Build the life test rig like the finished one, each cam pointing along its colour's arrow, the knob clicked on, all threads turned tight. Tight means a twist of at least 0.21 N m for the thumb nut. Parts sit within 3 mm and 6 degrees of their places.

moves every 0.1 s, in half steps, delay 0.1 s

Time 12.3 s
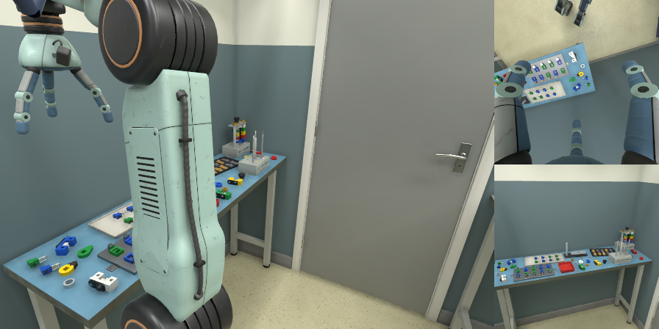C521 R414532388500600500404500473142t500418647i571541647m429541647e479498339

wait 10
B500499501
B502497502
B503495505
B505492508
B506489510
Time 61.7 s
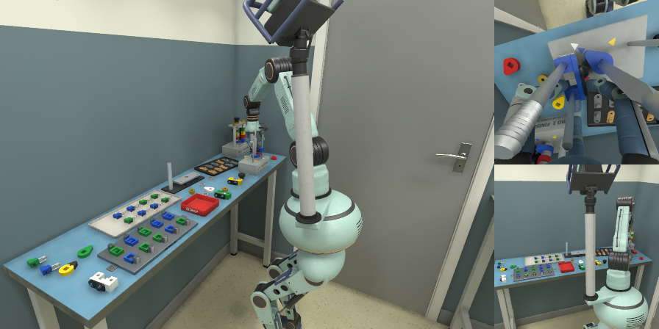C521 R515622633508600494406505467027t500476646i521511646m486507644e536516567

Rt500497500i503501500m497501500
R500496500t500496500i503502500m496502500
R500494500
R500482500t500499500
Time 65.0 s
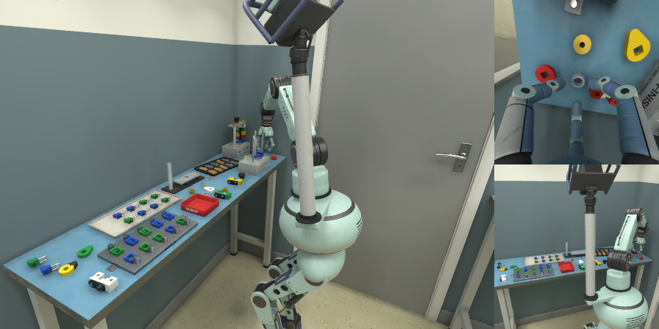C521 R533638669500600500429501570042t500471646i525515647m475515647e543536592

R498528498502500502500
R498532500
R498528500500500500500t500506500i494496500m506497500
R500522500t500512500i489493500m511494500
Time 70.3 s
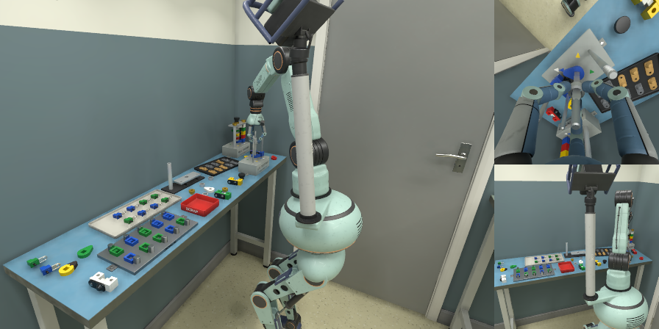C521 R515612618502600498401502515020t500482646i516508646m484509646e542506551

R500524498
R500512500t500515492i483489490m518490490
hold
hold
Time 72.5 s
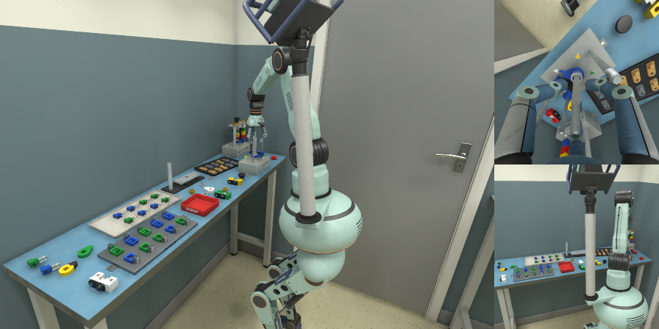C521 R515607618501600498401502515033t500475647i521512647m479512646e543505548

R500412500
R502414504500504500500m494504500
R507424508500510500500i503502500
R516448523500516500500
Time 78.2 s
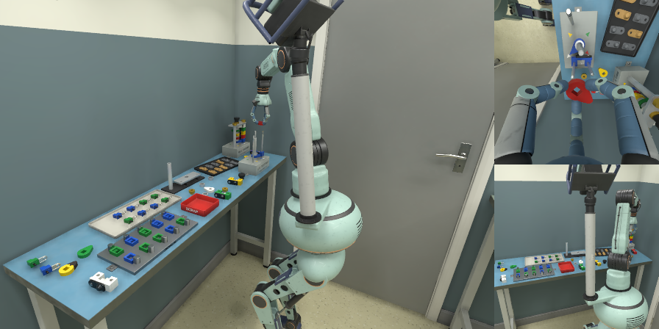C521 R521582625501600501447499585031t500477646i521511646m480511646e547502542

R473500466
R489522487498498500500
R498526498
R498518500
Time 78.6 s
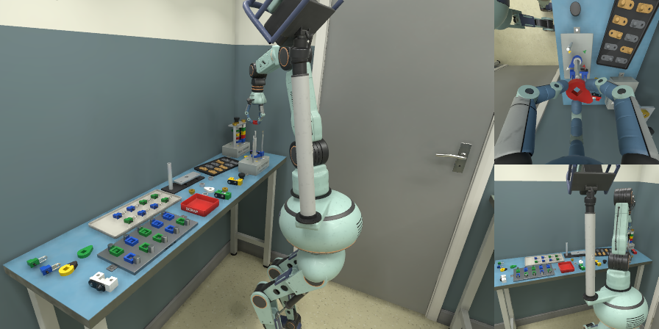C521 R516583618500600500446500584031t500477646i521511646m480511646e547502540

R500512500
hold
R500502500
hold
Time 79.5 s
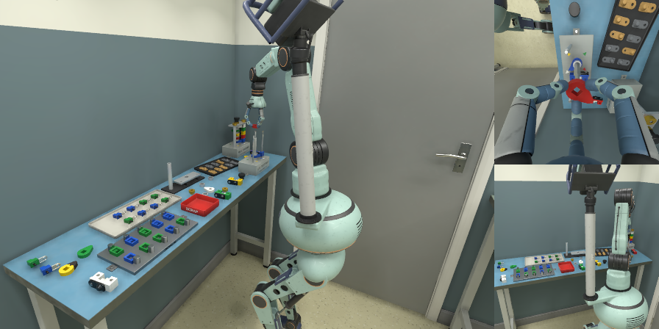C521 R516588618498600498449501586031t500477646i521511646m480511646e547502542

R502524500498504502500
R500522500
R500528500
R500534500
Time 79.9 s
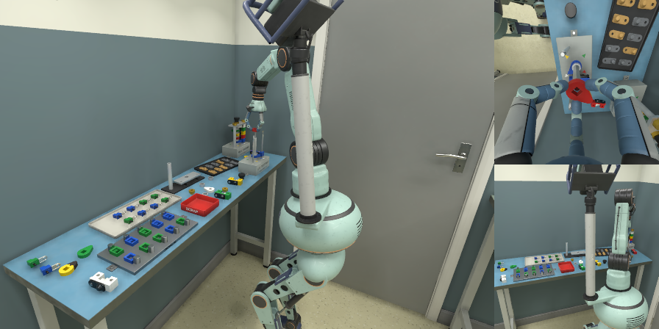C521 R516593618496600497451501587031t500477646i521511646m480511646e546503543

R500532500
R500528500
R500526498
R500524500
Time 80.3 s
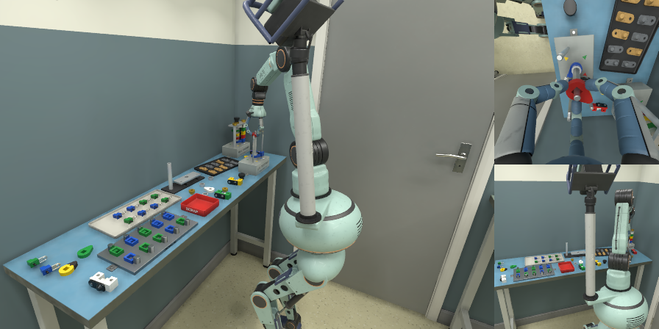C521 R516600618496600497451501587031t500477646i521511646m480511646e545504546

R500522500
R500520500
hold
R500504500
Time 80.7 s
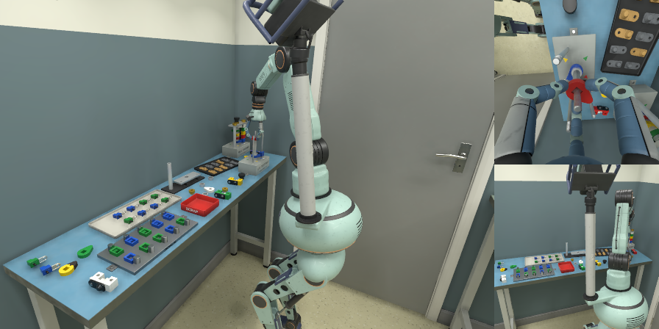C521 R516604619496600497451501587031t500477646i521511646m480512646e545504547

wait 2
Rt500510496i484492493m514493494
R500498500t500504499i494497498m505497498
Rt500499500i501500500m499500500
Rt500497500i503501500m497502500
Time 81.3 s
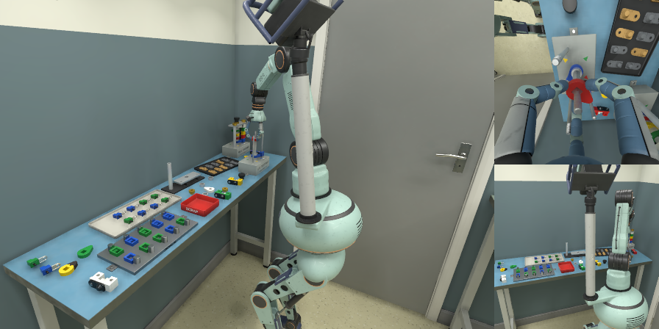C521 R516604619496600497451501587032t500477646i522512647m479512646e545504547

Rt500496500i503501500m497502500
hold
Ri501501500
Rt500499500i501501500m499501500
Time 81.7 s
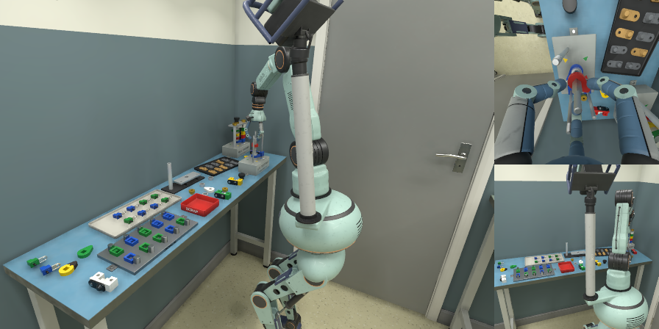C521 R516604619496600497451501587039t500473646i524513647m476514646e545504547

Rt500499500i501501500m499501500
R500498500t500498500i501501500m498501500
R500496500
R500496500
R500494500
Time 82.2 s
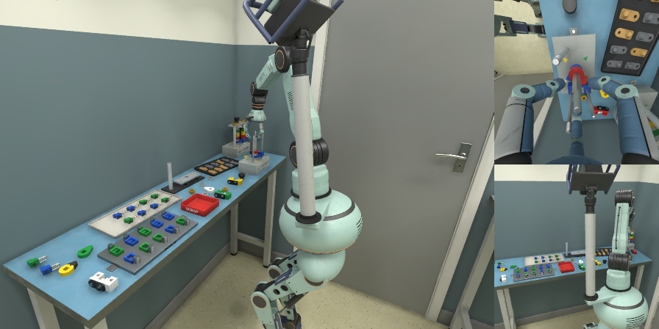C521 R516604619496600497451501587043t500471646i526514647m475515646e545504547

R500486500
R500472500t500497500i503502500m497502500
R500450500
R500434502
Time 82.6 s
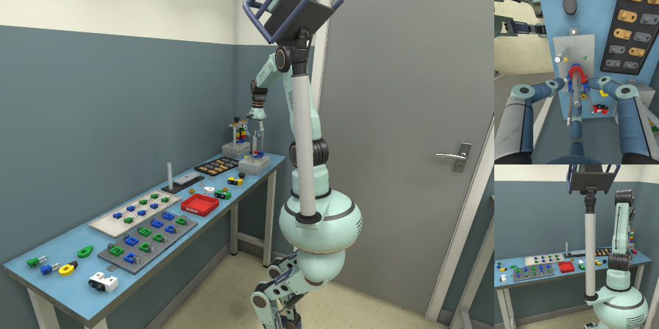C521 R516599619496600497451501587046t500469646i527515647m473516646e546503544

R503436514500494500500
R507454534500486500500
R511478567502476500500
R515500599502468500500
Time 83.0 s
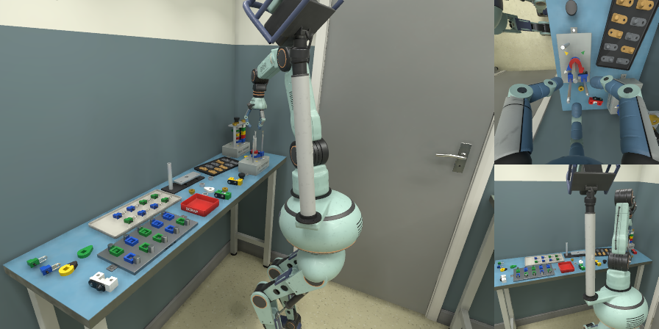C521 R517587623496600498445500584050t500468646i529516647m471517646e546504548

R519516619502462498500
R519526625502460498500
R519536625504458500500
R521546623504458500500
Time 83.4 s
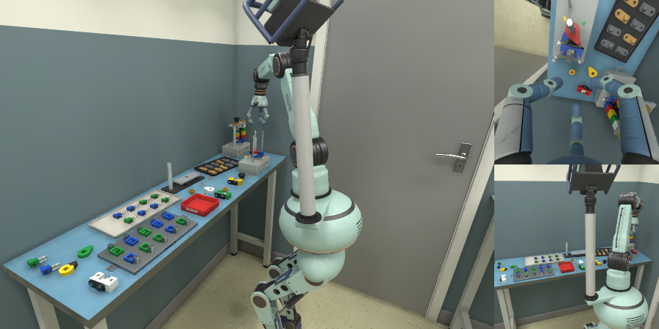C521 R521591649498600497424500565050t500468646i529516647m471517646e543516571

R520560611504460500500
R516578601504458500500
R511602571504458500500
R505618542504458498500
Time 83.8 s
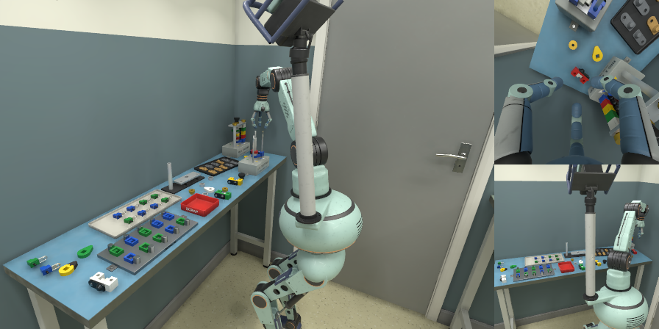C521 R525605672499600498408499538050t500468646i529516647m471517646e543533590

R501614516504462498500
R498602504504468500500
R500574500502478500500
R500550498502484500500
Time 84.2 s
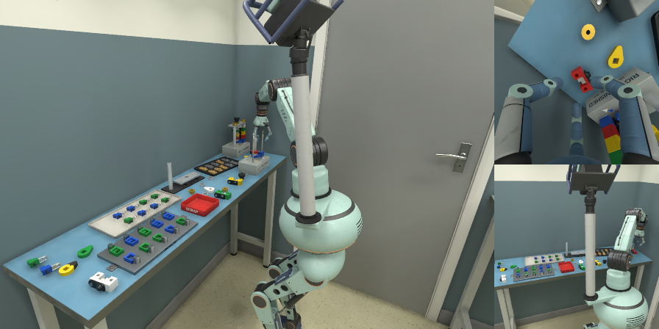C521 R525628675500600499401500513050t500468646i529516647m471517646e541541595

R500530498
R500518500
R500510500
R500506500
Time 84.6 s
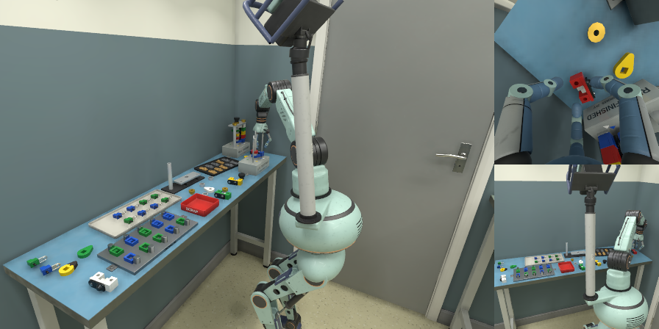C521 R525634675500600500400500508050t500468646i529516647m471517646e541542595

R500504500
hold
hold
hold
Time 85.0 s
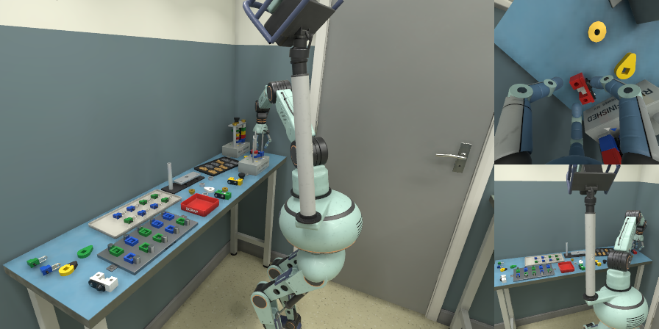C521 R525635675500600500400500508050t500468646i529516647m471517646e541542595

R500504500
R500512500
R502522502
R502530504
R502534504
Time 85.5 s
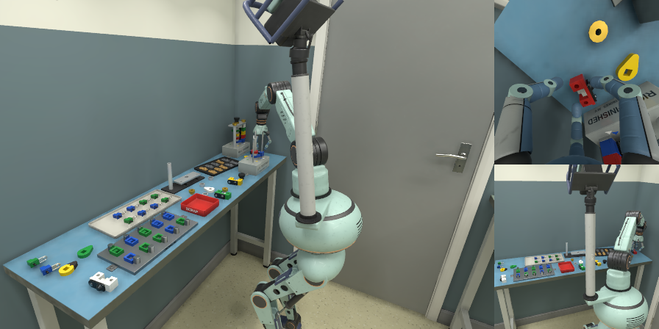C521 R525638676500600500400500508050t500468646i529516647m471517646e541544597

R502532502t500505500i494497500m504497500
R500524500t500511500i489494500m510494500
R500516500i489494500
Rt500511500i489494499m510494500
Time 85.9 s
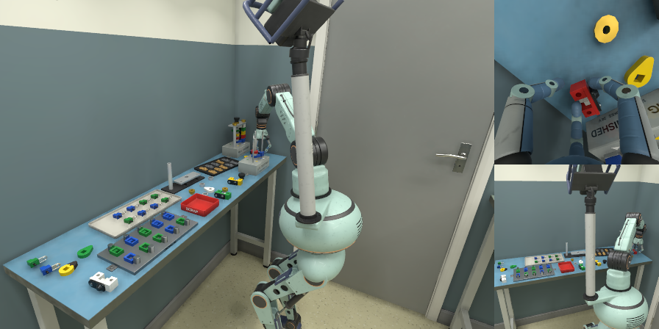C521 R525644676500600500400500509037t500474646i523513647m476513646e541546598

Rt500507500i498499499m508496500
Rt500501499i494497497m506498498
Rt500504496i487494493m512495493
Rt500509494i479489489m518491489
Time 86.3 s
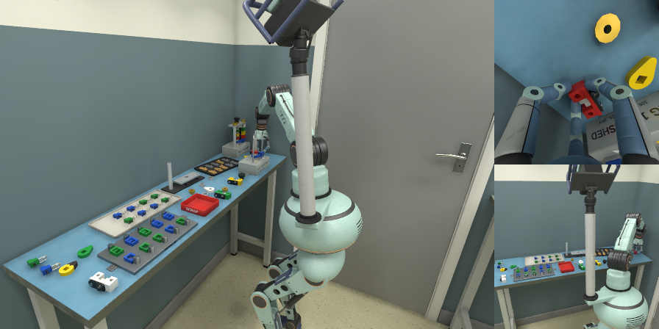C521 R526645676500600500400500509027t500481646i521510647m480510647e541546598

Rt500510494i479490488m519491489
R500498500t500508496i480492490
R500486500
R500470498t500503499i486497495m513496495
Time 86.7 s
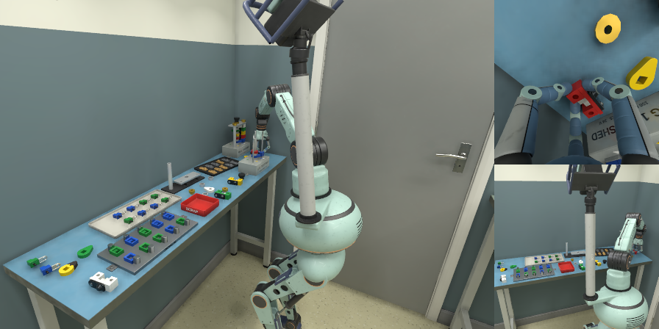C521 R526644676500600500400500508023t500484643i519507645m480509645e541546598

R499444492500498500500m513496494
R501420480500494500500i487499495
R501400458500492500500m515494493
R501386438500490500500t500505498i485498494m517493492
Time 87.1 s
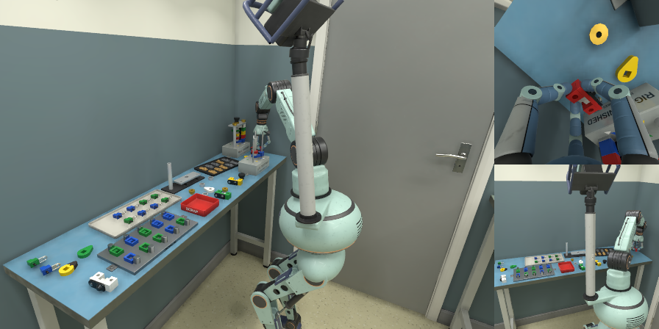C521 R526631673500600500400500506023t500483644i518506645m479509646e541535591

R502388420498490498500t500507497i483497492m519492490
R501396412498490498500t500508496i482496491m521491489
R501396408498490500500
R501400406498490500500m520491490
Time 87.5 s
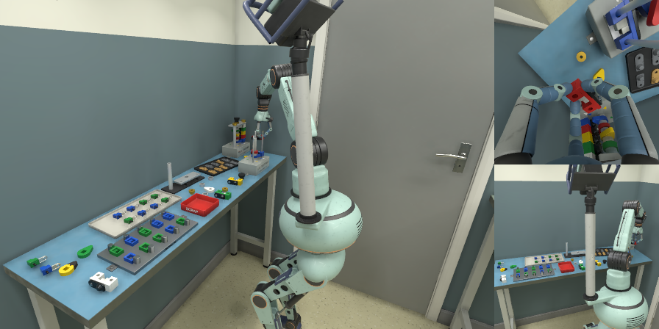C521 R526607656500600501400500498022t500484643i517506645m479509646e543517572

R501400406498490500500t500507497
R501408410498490500500i482497492
R500422420498492500500
R501448438498494500500
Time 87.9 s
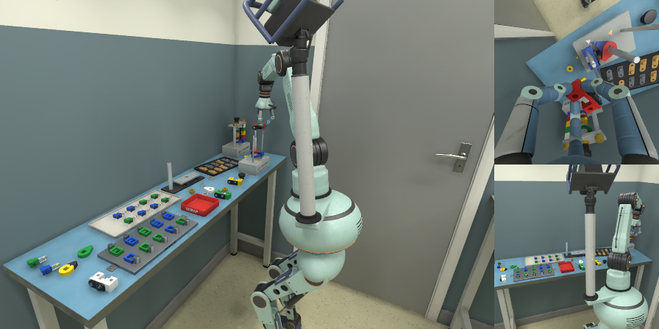C521 R527587636500600501400500491022t500484643i517507645m479509646e547505551

R501482462
R499512484498498500500
R500522496498498498500
R500518500i482497492
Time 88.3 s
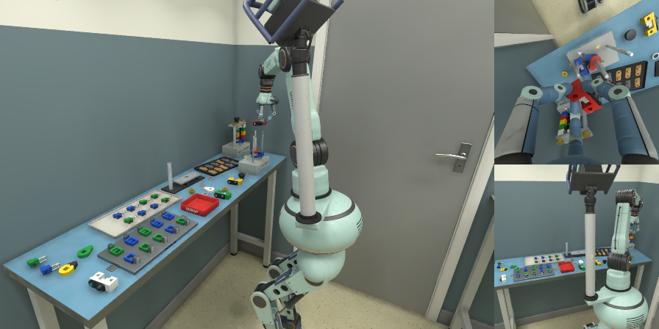C521 R527585629500600500401500488022t500484643i517507645m479509646e548503546

R500512500t499507497
R500506498t499507497
R500504500t499507497
Rt499507497i482497492
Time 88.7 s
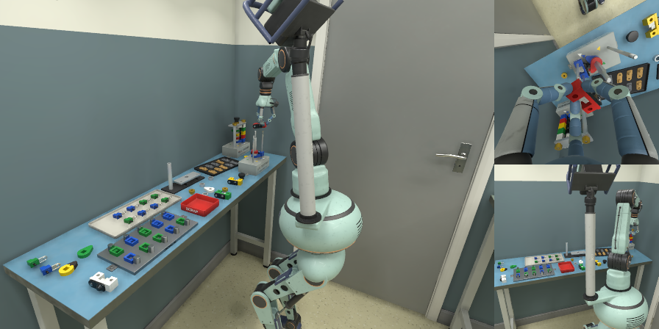C521 R527587628500600500401500488022t500484643i517507645m479509646e547504547

Rt499506497
Rt499506497i482498492
R498502500500502504500t499506497
R494514500499518516500t499506497
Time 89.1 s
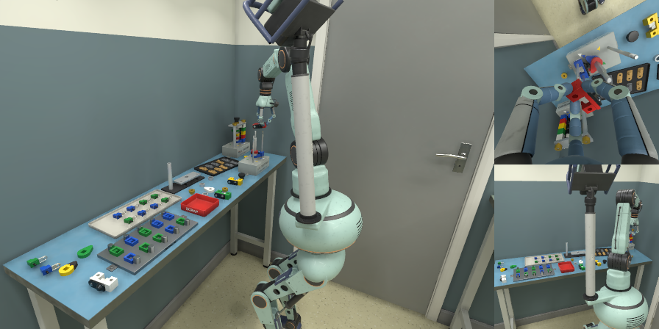C521 R527587629499600500401499489022t500485643i517508645m478509646e547504547

R492526501500534526500t499506497
R496528498499526520500t499506497m521492489
R500524498501510508500t499506497
R500522500t499506497
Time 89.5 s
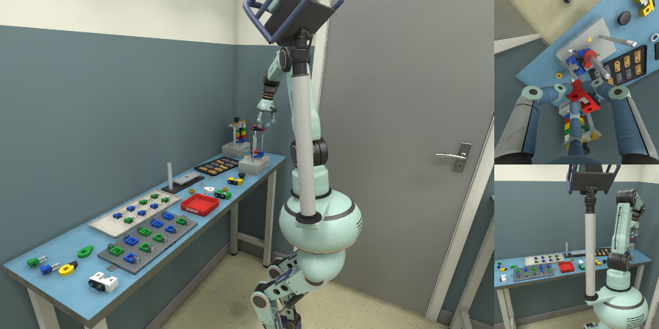C521 R525593629486599501401486505022t500485643i516508645m478509646e549503547

R500524502500496500500t499505498i483496492
R500530502502496500500t499504499
R502534500504500502500t500505498i484491491m521491490
R502530500
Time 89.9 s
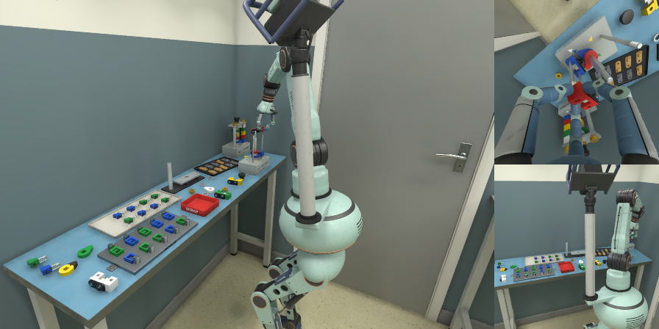C521 R525595628485599503401485504022t500487641i516510644m476512646e548503547

hold
hold
hold
R500512502
R500506502
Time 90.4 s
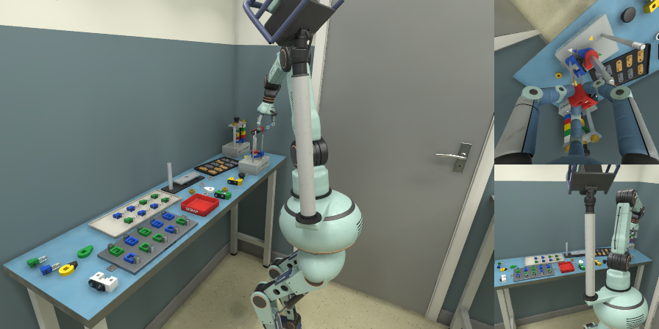C521 R525595628485599504401485504022t500488640i516510643m476512646e549503546

R500500502
R500496502
R500494502
hold
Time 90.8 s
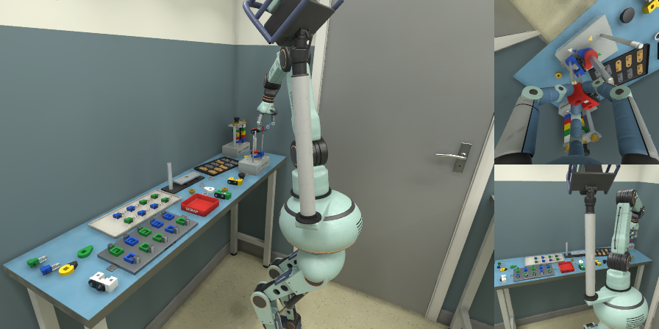C521 R525594628485599503401485504022t500486642i517507644m477511646e549503546

Rt500507497i483494493m520490491
R500498500
hold
Ri482495491m519489491
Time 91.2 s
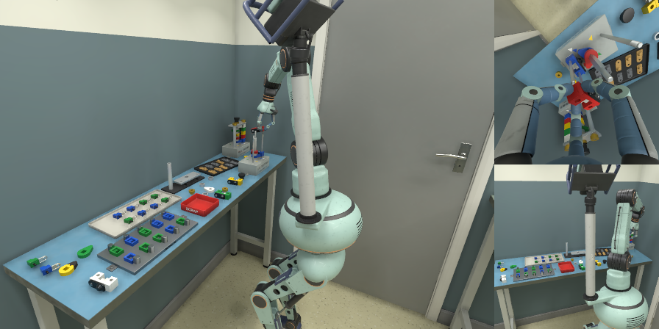C521 R525594629485599503401485504022t500486643i517507645m478511646e549503546

Rt500508496
hold
hold
R502494500502500502500
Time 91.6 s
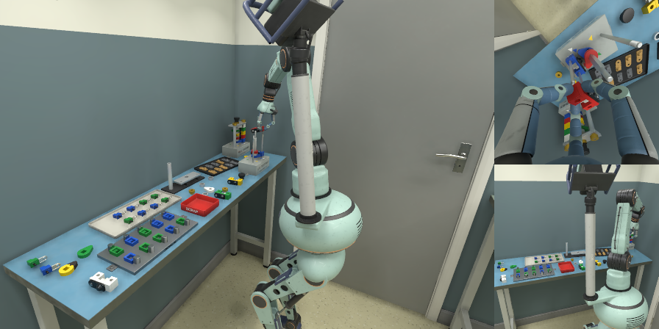C521 R525594629485599503401485504022t500486643i516507645m477511646e549503546

R502488500503502508500
R504488496503504518500
R506494496506504524500
R510496495506504526500
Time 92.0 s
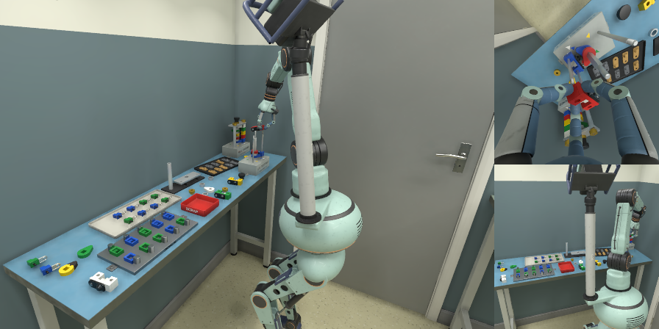C521 R525592628477597506403476505022t500486643i516507645m477511646e550502543

R510496493506506528500
R506498496506504522500
R504498498505502516500
R502500498503502508500
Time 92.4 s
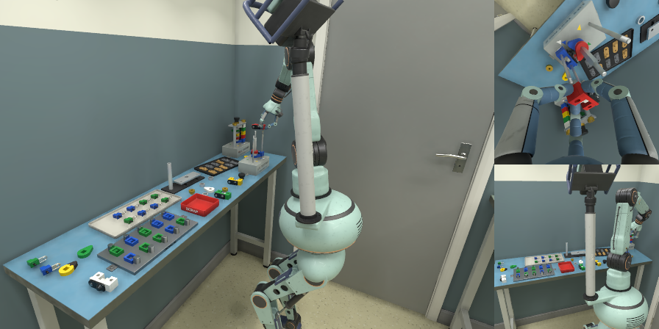C521 R526591627460591511409460506022t500486643i516507645m477511646e552501540

hold
R500500500t500508495m519489491
hold
R500500500498500500500
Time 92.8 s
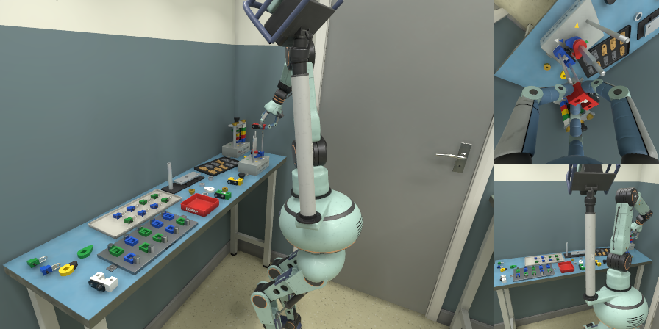C521 R526591627458590512410457507022t500486642i516507645m477510647e552501540

R500502500494498498500
R500506500490494499500
R500510500
R500512500
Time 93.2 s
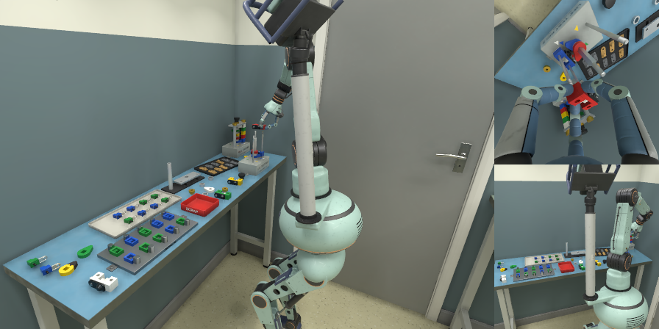C521 R526592627459591507409458507022t500486642i516507645m476510647e552502543

R500512498500500498500
R500510500
R500510502
R500514502500498500500
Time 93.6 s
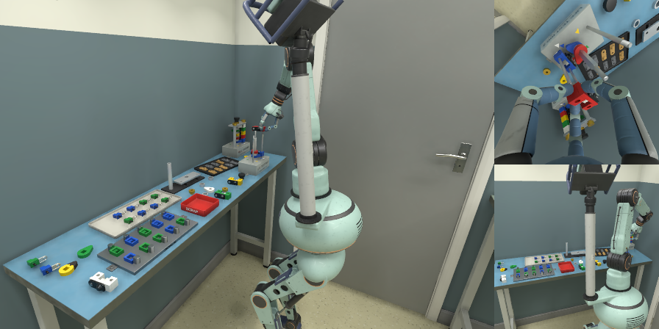C521 R526594627459591506409459507022t500486642i516508645m477510646e552502544

R500500500500500500500
hold
hold
hold
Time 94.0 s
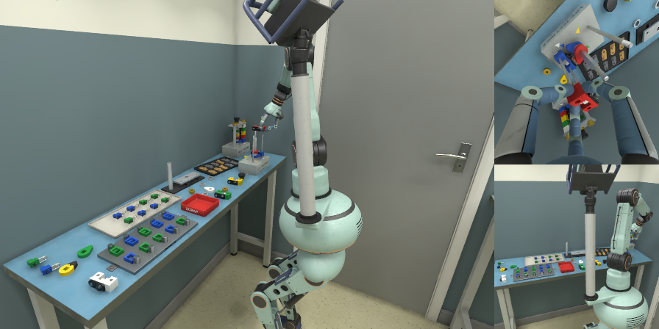C521 R526594627459591507409459507022t500486641i516508645m476510647e552502544

hold
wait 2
R500500500498496502500m519491491
R500498500496490502500
R500500502496492502500
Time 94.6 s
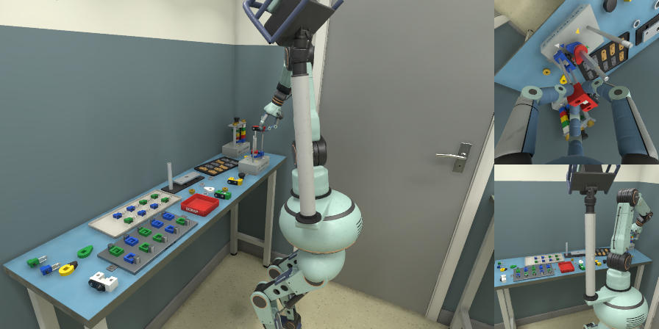C521 R526594627459591505409458505022t500486641i516508645m476510647e552502545

hold
R500504500
R500506500
R500508500
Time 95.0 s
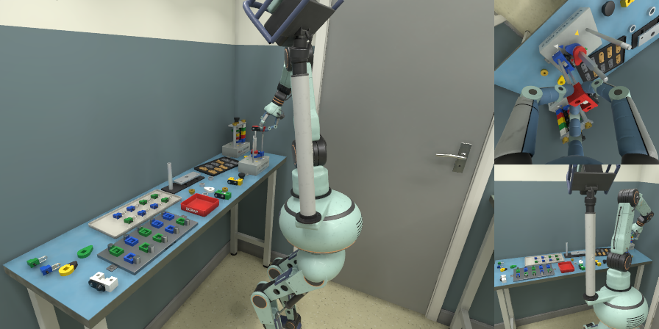C521 R526594627458591503409458503022t500487641i516508645m476510647e552502546

R500500500
Ri484492491m520492492
hold
hold
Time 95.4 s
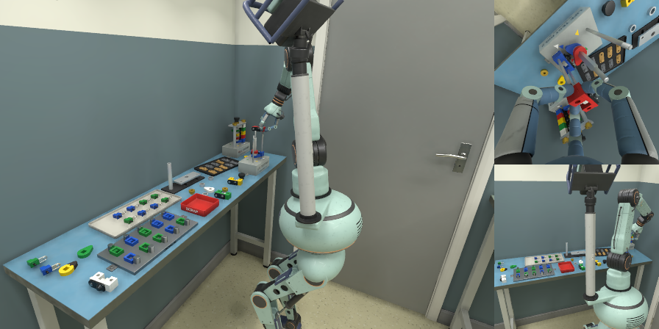C521 R526594627458591503409458503022t500486641i516508645m476510647e552502546

hold
hold
hold
R500498500502500500500
hold
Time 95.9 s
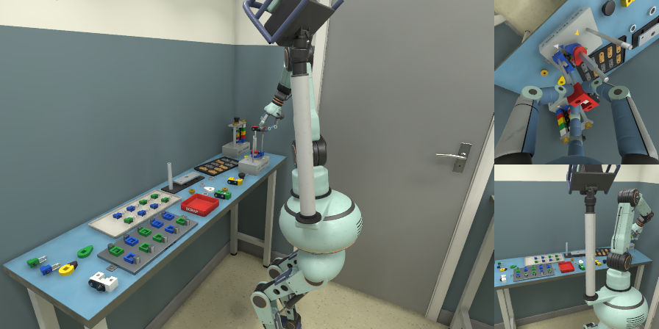C521 R526594627458591503409458503022t500486641i516507645m477510647e552502546

R500502498502498500500
R500504500
R500506500500500500500
R500506500
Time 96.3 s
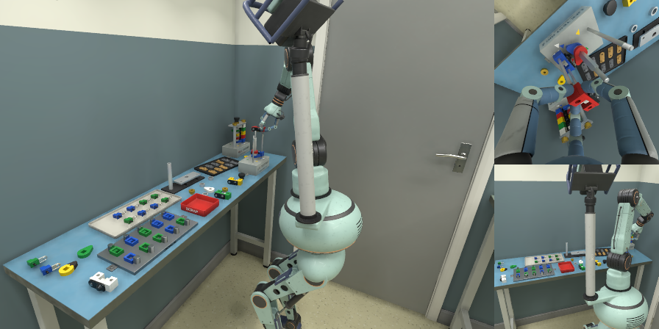C521 R526595627458591504409458502022t500486641i516507645m477510647e552502546

R500506500
R500506500
hold
hold
